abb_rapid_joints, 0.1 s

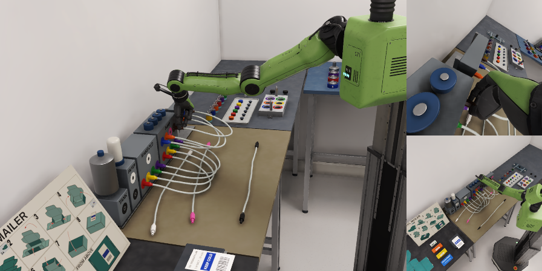R joints 46 34 45 -98 104, 535 -543 984, 21 15 -97, -61 -76 -25, 8, tips 12 34 124, 24 57 126, 6 56 125, -10 42 56. Torso joints 828. Base. Camera 882 1061 1720, -24 -87 -43, -95 29 -6
MoveAbsJ [45.7,34.0,44.8,-98.0,104.3], vmax, fine, tool0;
g_MoveTo 7.6;
Set_thumb [12.5,33.9,124.2];
Set_index [23.9,57.0,125.7];
Set_middle [5.8,56.0,125.2];
Set_ring [-9.8,42.2,55.8];
Set_torso [828.5];
Set_base [0.0,0.0,0.0];

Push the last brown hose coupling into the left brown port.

MoveAbsJ [47.9,33.9,41.8,-94.9,104.1], vmax, fine, tool0;
g_MoveTo 0.0;
Set_thumb [21.9,80.5,96.2];
Set_index [18.4,31.6,112.7];
Set_middle [4.4,33.5,111.2];
Set_ring [-9.8,43.2,56.3];
Set_base [-0.1,0.0,-0.1];
